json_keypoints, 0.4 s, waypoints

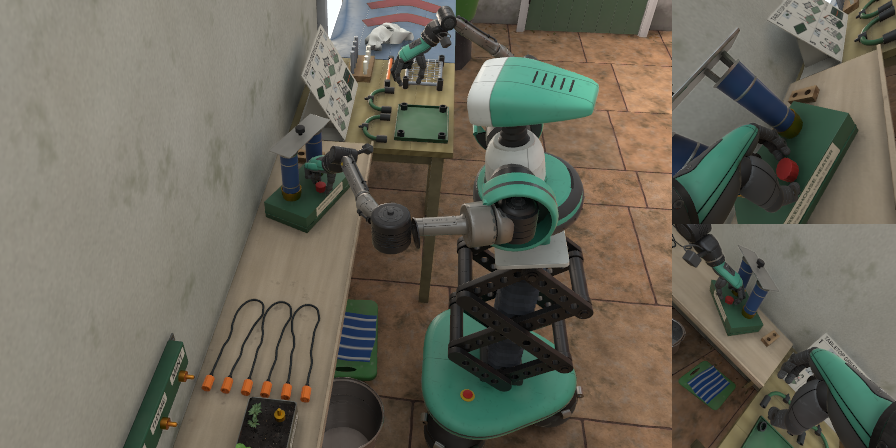R 353 -432 272, 0 -1 -100, 98 20 -1, 42, tips 15 18 125, 24 75 125, 7 76 126, -10 40 66, -21 39 60. L 587 -111 82, 12 -5 -99, -66 74 -11, 41, tips 16 -18 124, 23 -74 125, 6 -74 125, -10 -41 61, -22 -40 55. Base. Camera 289 1436 1316, 12 -74 -66, -99 -15 -2
{"right": {"points": [353.2, -430.7, 392.1, 322.6, -438.5, 272.3, 383.3, -426.0, 272.0], "thumb": [14.8, 18.2, 124.6], "index": [23.8, 74.8, 125.4], "middle": [6.5, 75.6, 125.7], "ring": [-9.8, 40.0, 66.0], "little": [-20.9, 38.8, 59.7]}, "left": {"points": [572.6, -105.4, 201.3, 566.7, -88.8, 78.8, 606.9, -133.5, 85.8], "thumb": [15.8, -18.5, 123.9], "index": [23.2, -74.1, 124.9], "middle": [6.4, -73.9, 124.9], "ring": [-10.1, -41.0, 60.5], "little": [-22.1, -39.9, 54.9]}, "base": [0.0, 0.0, 0.000]}

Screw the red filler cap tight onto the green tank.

{"right": {"points": [353.3, -430.4, 392.5, 322.5, -438.3, 272.6, 383.6, -425.6, 272.4], "thumb": [15.0, 18.1, 124.5], "index": [23.7, 74.6, 125.4], "little": [-20.7, 38.7, 59.7]}, "left": {"points": [574.1, -117.8, 202.1, 559.1, -109.3, 79.5, 618.9, -113.5, 86.8], "thumb": [15.3, -18.8, 124.1], "index": [23.2, -74.3, 124.8], "ring": [-10.0, -40.5, 66.1], "little": [-21.1, -38.9, 59.0]}, "base": [0.2, 0.1, 0.001]}
